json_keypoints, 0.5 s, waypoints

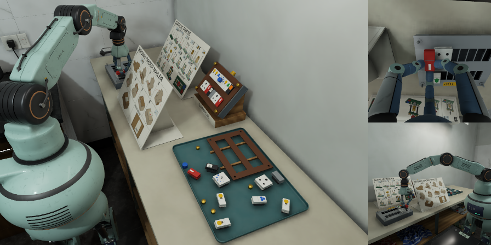R 580 -343 88, 0 2 -100, 92 -38 -1, 19, tips 0 -19 146, 16 9 146, -13 8 145. Base. Camera -752 -238 792, 73 -25 -64, -32 -95 0
{"arm": {"points": [580.1, -344.6, 208.1, 562.0, -335.1, 88.3, 598.2, -350.1, 88.0], "thumb": [0.0, -18.8, 146.2], "index": [16.0, 9.4, 145.6], "middle": [-13.2, 7.9, 145.5]}, "base": [0.0, 0.0, 0.000]}

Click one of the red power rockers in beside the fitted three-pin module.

{"arm": {"points": [583.8, -352.8, 203.7, 569.9, -341.2, 84.5, 591.3, -350.3, 83.4], "thumb": [1.0, -7.5, 141.0], "index": [4.7, -2.8, 138.5], "middle": [-11.9, 7.0, 144.9]}, "base": [-0.1, 0.0, 0.000]}
